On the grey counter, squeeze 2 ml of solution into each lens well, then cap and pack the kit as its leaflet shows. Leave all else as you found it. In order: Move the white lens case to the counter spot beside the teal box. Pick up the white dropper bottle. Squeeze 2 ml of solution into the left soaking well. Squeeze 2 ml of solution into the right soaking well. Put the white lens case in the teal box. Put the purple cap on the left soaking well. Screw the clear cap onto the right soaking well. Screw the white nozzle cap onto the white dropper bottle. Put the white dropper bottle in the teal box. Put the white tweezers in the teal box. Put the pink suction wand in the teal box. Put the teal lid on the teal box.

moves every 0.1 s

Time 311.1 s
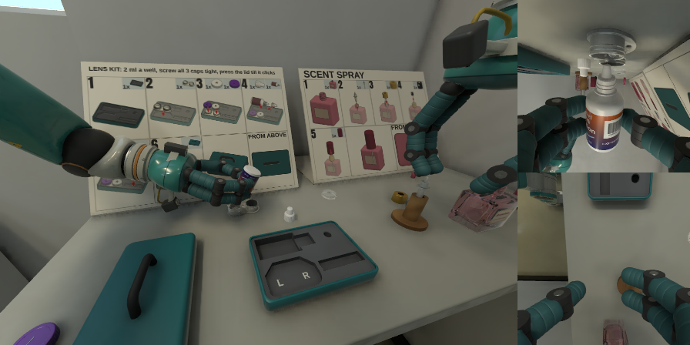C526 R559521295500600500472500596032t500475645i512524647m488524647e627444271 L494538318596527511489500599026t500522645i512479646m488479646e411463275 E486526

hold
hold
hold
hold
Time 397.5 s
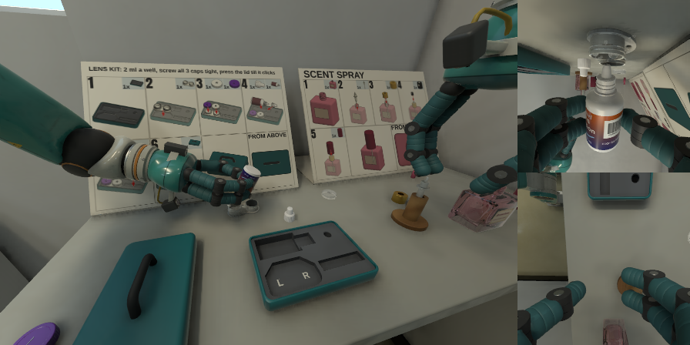C526 R559521295500600500472500596032t500475645i512524647m488524647e627444271 L494538318596527511489500599026t500522645i512479646m488479646e411463275 E486526

hold
hold
hold
hold
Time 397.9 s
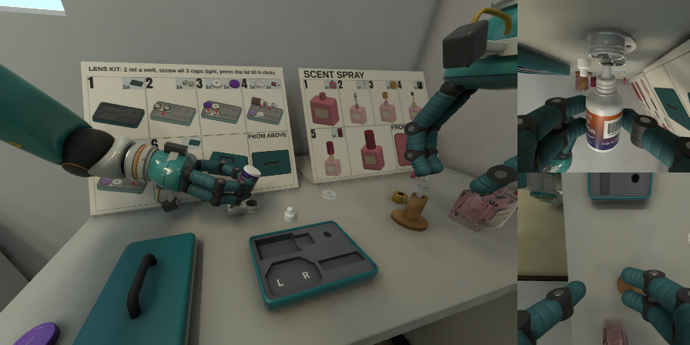C526 R559521295500600500472500596032t500475645i512524647m488524647e627444271 L494538318596527511489500599026t500522645i512479646m488479646e411463275 E486526

hold
hold
hold
hold
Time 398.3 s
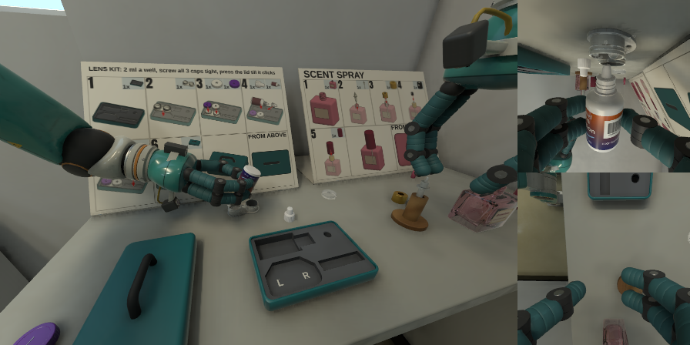C526 R559521295500600500472500596032t500475645i512524647m488524647e627444271 L494538318596527511489500599026t500522645i512479646m488479646e411463275 E486526

hold
hold
hold
hold
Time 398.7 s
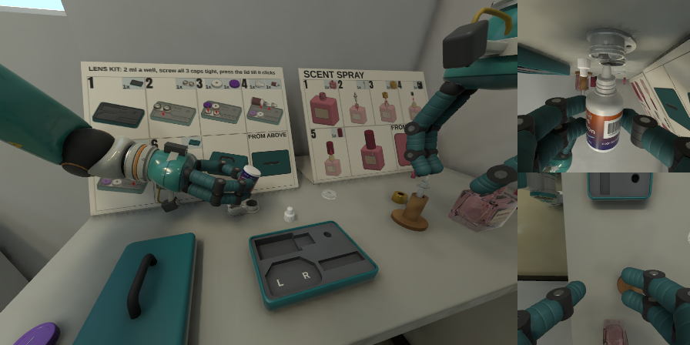C526 R559521295500600500472500596032t500475645i512524647m488524647e627444271 L494538318596527511489500599026t500522645i512479646m488479646e411463275 E486526

hold
hold
hold
hold
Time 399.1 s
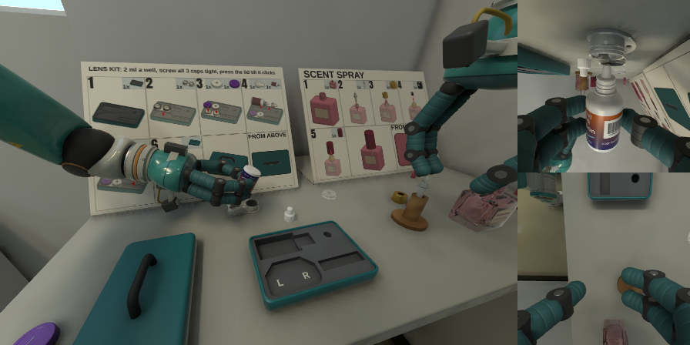C526 R559521295500600500472500596032t500475645i512524647m488524647e627444271 L494538318596527511489500599026t500522645i512479646m488479646e411463275 E486526

hold
hold
hold
hold
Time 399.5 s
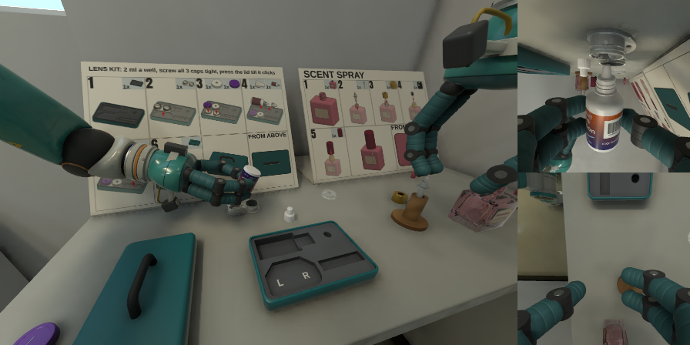C526 R559521295500600500472500596032t500475645i512524647m488524647e627444271 L494538318596527511489500599026t500522645i512479646m488479646e411463275 E486526

hold
hold
hold
hold
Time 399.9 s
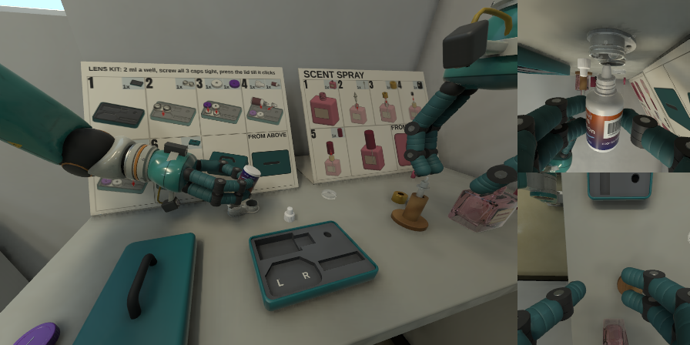C526 R559521295500600500472500596032t500475645i512524647m488524647e627444271 L494538318596527511489500599026t500522645i512479646m488479646e411463275 E486526

hold
hold
hold
hold
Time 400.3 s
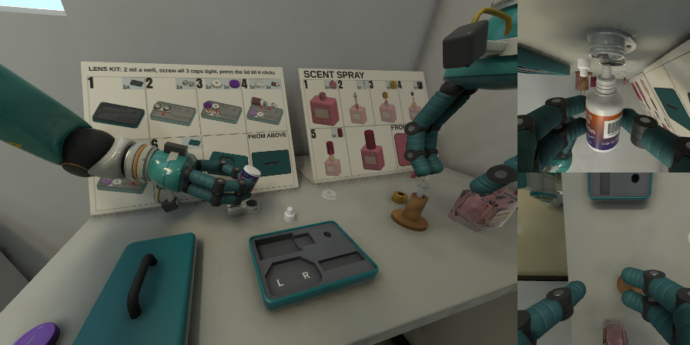C526 R559521295500600500472500596032t500475645i512524647m488524647e627444271 L494538318596527511489500599026t500522645i512479646m488479646e411463275 E486526

hold
hold
hold
hold
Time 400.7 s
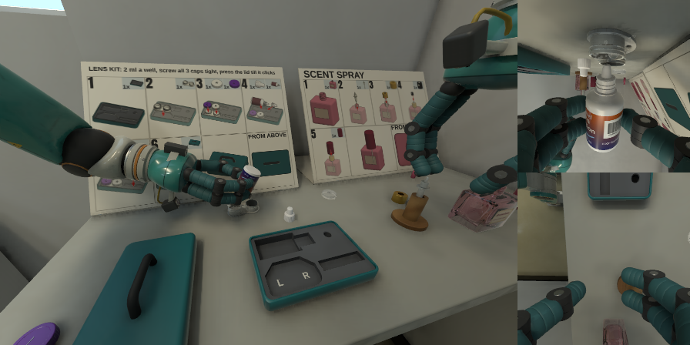C526 R559521295500600500472500596032t500475645i512524647m488524647e627444271 L494538318596527511489500599026t500522645i512479646m488479646e411463275 E486526

hold
hold
hold
hold
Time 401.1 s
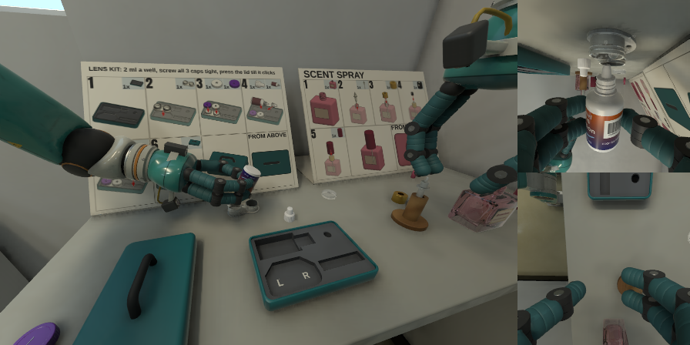C526 R559521295500600500472500596032t500475645i512524647m488524647e627444271 L494538318596527511489500599026t500522645i512479646m488479646e411463275 E486526

hold
hold
hold
hold
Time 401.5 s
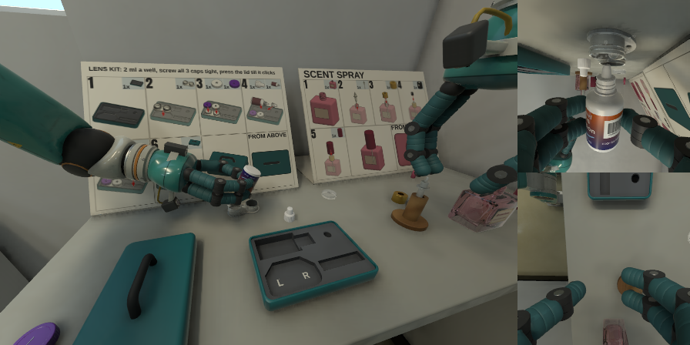C526 R559521295500600500472500596032t500475645i512524647m488524647e627444271 L494538318596527511489500599026t500522645i512479646m488479646e411463275 E486526

hold
hold
hold
hold
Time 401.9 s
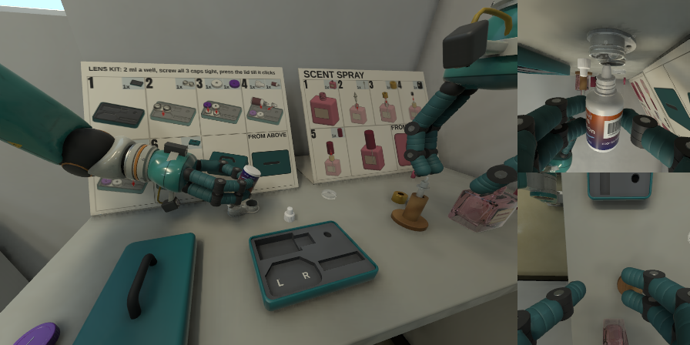C526 R559521295500600500472500596032t500475645i512524647m488524647e627444271 L494538318596527511489500599026t500522645i512479646m488479646e411463275 E486526

hold
hold
hold
hold
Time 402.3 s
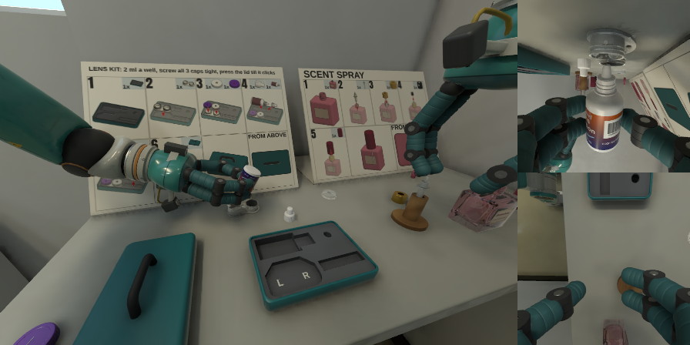C526 R559521295500600500472500596032t500475645i512524647m488524647e627444271 L494538318596527511489500599026t500522645i512479646m488479646e411463275 E486526

hold
hold
hold
hold
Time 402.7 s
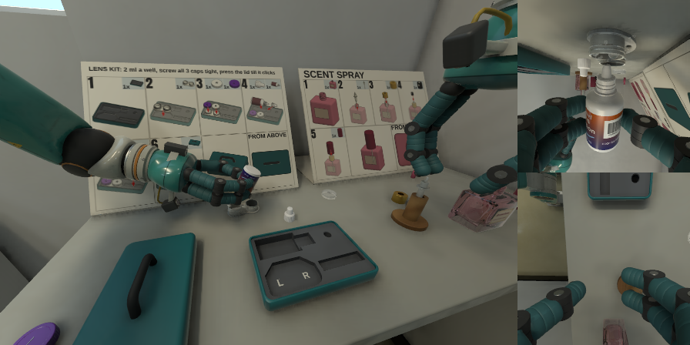C526 R559521295500600500472500596032t500475645i512524647m488524647e627444271 L494538318596527511489500599026t500522645i512479646m488479646e411463275 E486526

hold
hold
hold
hold
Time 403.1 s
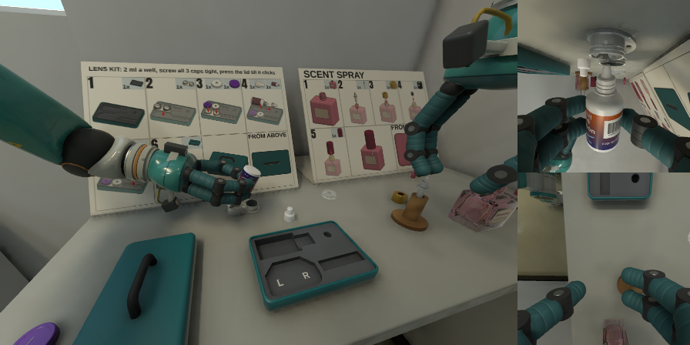C526 R559521295500600500472500596032t500475645i512524647m488524647e627444271 L494538318596527511489500599026t500522645i512479646m488479646e411463275 E486526

hold
hold
hold
hold
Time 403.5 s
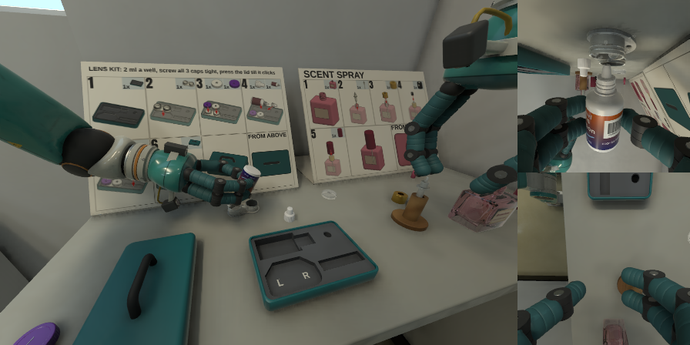C526 R559521295500600500472500596032t500475645i512524647m488524647e627444271 L494538318596527511489500599026t500522645i512479646m488479646e411463275 E486526

hold
hold
hold
hold
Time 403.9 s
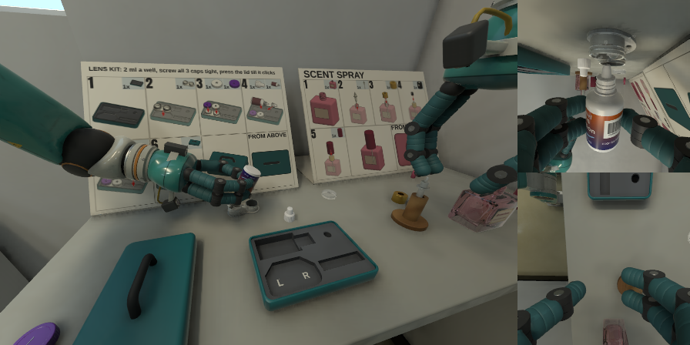C526 R559521295500600500472500596032t500475645i512524647m488524647e627444271 L494538318596527511489500599026t500522645i512479646m488479646e411463275 E486526

hold
hold
hold
hold
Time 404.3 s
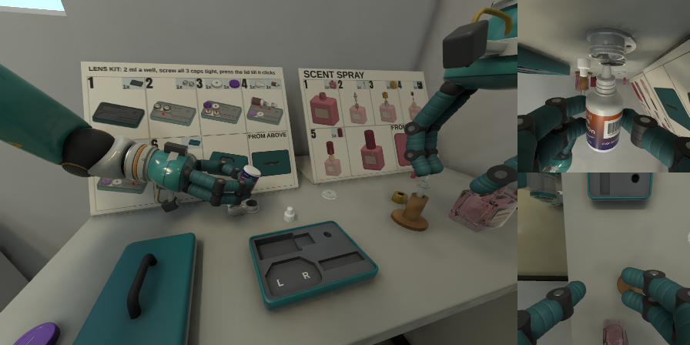C526 R559521295500600500472500596032t500475645i512524647m488524647e627444271 L494538318596527511489500599026t500522645i512479646m488479646e411463275 E486526

hold
hold
hold
hold
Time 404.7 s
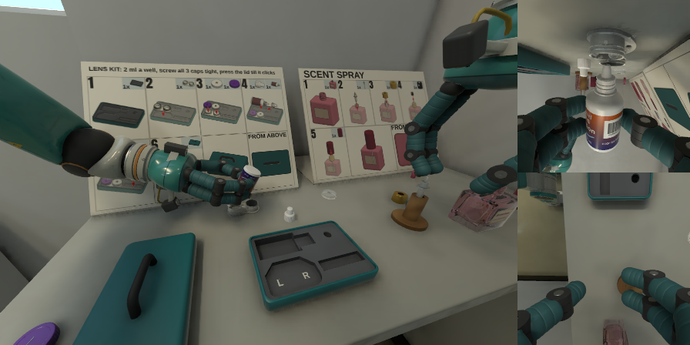C526 R559521295500600500472500596032t500475645i512524647m488524647e627444271 L494538318596527511489500599026t500522645i512479646m488479646e411463275 E486526

hold
hold
hold
hold
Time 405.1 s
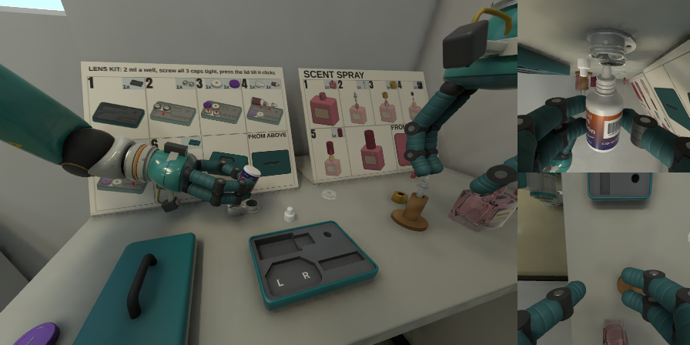C526 R559521295500600500472500596032t500475645i512524647m488524647e627444271 L494538318596527511489500599026t500522645i512479646m488479646e411463275 E486526

hold
hold
hold
hold
